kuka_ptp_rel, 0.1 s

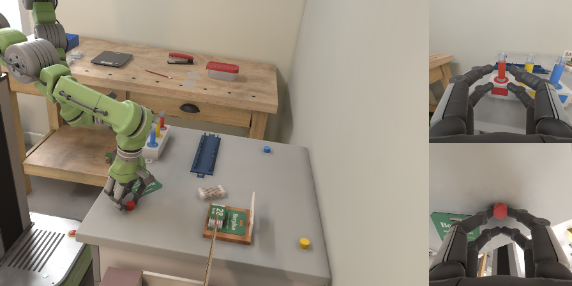R joints 18 22 43 18 146 108 -113, 563 -351 17, -9 5 -99, -50 -87 0, 18, tips 18 -17 146, 18 17 146, -18 7 143, -18 -7 143. L joints -48 -29 62 24 50 74 16, 518 28 68, 99 16 0, 16 -99 0, 25, tips 18 21 147, 18 -20 147, -18 -20 147, -18 20 147. Torso joints 845. Base. Camera 831 -1124 679, -5 87 -50, 99 13 11

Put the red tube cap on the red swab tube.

R: PTP_REL {A1 -0.01, A2 0.05, A3 -0.05, A4 -0.01, A5 0.01, A6 -0.02, A7 0.02}
R: GRIP(3.7)
L: GRIP(25.5)
